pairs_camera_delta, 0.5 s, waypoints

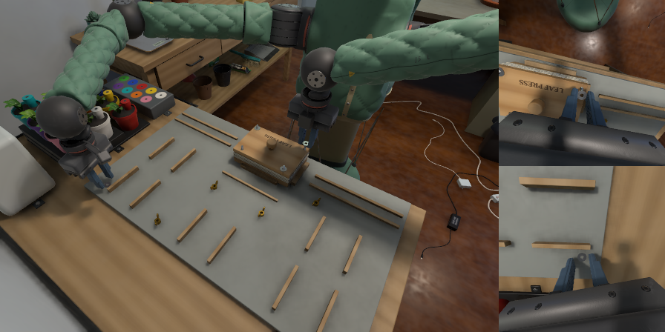R -389 35 716, 0 66 75, -32 71 -62, 27. L 155 -68 725, 1 66 75, 83 42 -37, 16. Camera 598, 0 -66 -75

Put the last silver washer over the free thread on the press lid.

R: position x=+1 y=+9 z=+10 | L: position x=+0 y=+8 z=+12 rotation rx=+0.1 ry=-0.1 rz=-0.1 grip=-1
